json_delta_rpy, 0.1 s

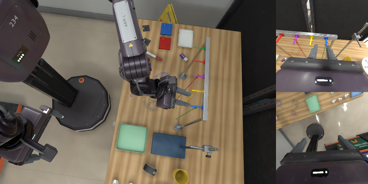R 381 -230 1364, 0 0 -100, 0 -100 0, 110. L 734 63 1212, 85 20 -50, 23 -97 0, 30. Base. Camera 615 -161 1873, -9 26 -96, 93 37 1

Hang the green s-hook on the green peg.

{"right": {"position": {"x": -0.1, "y": -0.5, "z": -0.1}}, "left": {"position": {"x": 1.8, "y": -5.9, "z": 1.9}}}
